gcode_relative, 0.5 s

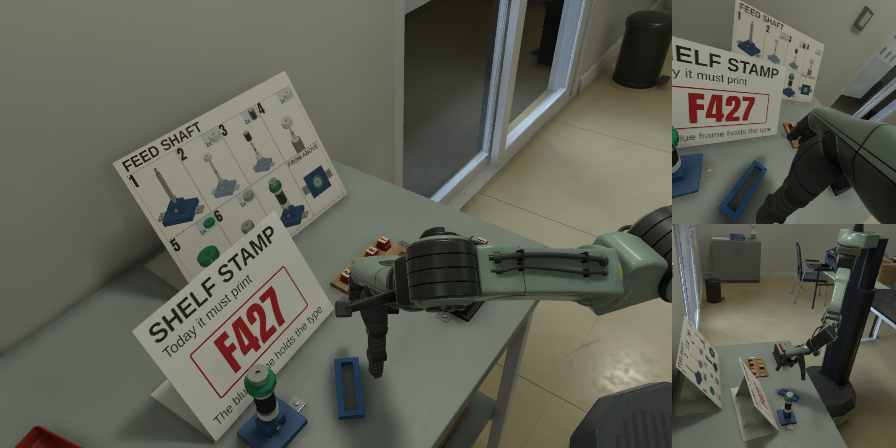R 726 273 115, 17 7 -98, 46 -89 2, 80, tips 19 -11 148, 19 122 149, 8 52 90, -13 49 79. Camera 584 774 749, 25 -73 -64, -96 -27 -7

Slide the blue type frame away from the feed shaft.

G91 G1 X18.2 Y29.0 Z-55.2 A1.7 B-1.4 C-7.7 S79.8
